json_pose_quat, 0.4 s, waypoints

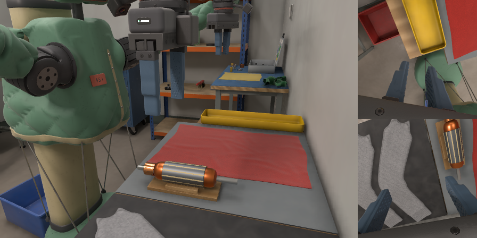R 650 -454 230, 0 -1 -100, -6 100 -1, 80. L 576 111 243, 0 0 -100, -43 -91 0, 26. Base. Camera 824 -785 332, -40 85 -34, 91 42 -2
{"right": {"position": [0.650, -0.454, 0.230], "rotation": [0.000, 0.030, -1.000, 0.003], "gripper": 0.080}, "left": {"position": [0.576, 0.111, 0.243], "rotation": [0.002, -0.976, 0.218, -0.001], "gripper": 0.026}, "base": [0.000, 0.000, 0.000]}

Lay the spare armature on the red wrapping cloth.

{"right": {"position": [0.594, -0.358, 0.151], "rotation": [0.000, 0.062, -0.998, 0.002]}, "left": {"position": [0.531, 0.055, 0.179], "rotation": [-0.002, -0.902, 0.431, 0.001]}}
